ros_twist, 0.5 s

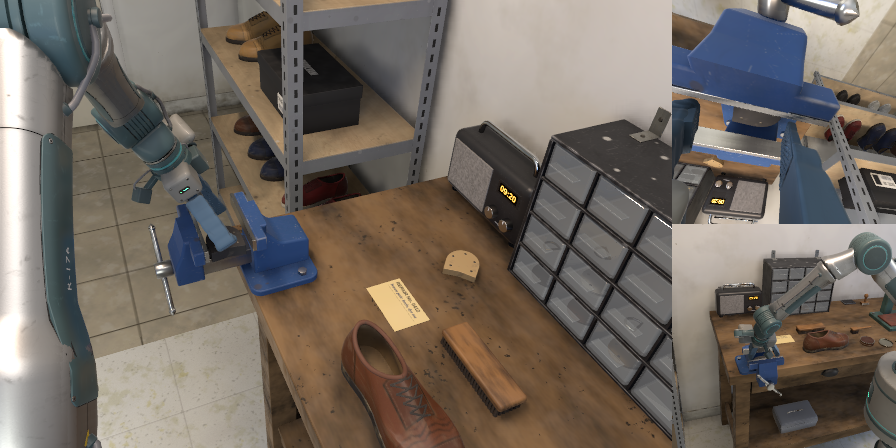R 634 231 115, 36 -28 -89, 71 70 7, 90. Camera -23 -228 731, 73 26 -63, 36 -93 4

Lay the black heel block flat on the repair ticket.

twist: {linear: {x: 0.007, y: -0.022, z: -0.050}, angular: {x: -0.01, y: 0.01, z: 0.01}}
gripper: {position: 0.050}
